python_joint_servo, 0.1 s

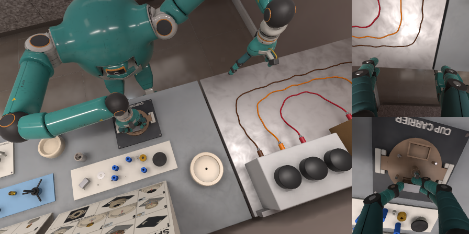R joints 123 45 -76 110 99 -88 -12, 423 1 40, 0 2 -100, -25 97 2, 22, tips 0 -21 145, 12 10 143, -12 25 147. L joints 57 134 -23 98 -51 92 -84, 387 483 207, 0 0 -100, 0 -100 0, 126, tips 0 75 145, 12 -74 147, -12 -74 147. Torso joints 344. Base. Camera 734 107 840, -35 8 -93, 29 96 -3
right.servo_j([2.149, 0.786, -1.323, 1.928, 1.726, -1.528, -0.205])
right.gripper.move(0.022)
right.move_thumb(0.000, -0.021, 0.145)
right.move_index(0.012, 0.010, 0.143)
right.move_middle(-0.012, 0.025, 0.147)
left.servo_j([0.991, 2.335, -0.405, 1.705, -0.888, 1.610, -1.464])
left.gripper.move(0.126)
left.move_thumb(0.000, 0.075, 0.145)
left.move_index(0.012, -0.074, 0.147)
left.move_middle(-0.012, -0.074, 0.147)
torso.move(0.344)
base.move(0.000, 0.000, 0.000)

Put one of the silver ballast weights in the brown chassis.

right.servo_j([2.149, 0.786, -1.322, 1.928, 1.726, -1.529, -0.214])
right.gripper.move(0.007)
right.move_thumb(0.000, -0.016, 0.143)
right.move_index(0.012, 0.010, 0.144)
right.move_middle(-0.012, 0.016, 0.145)
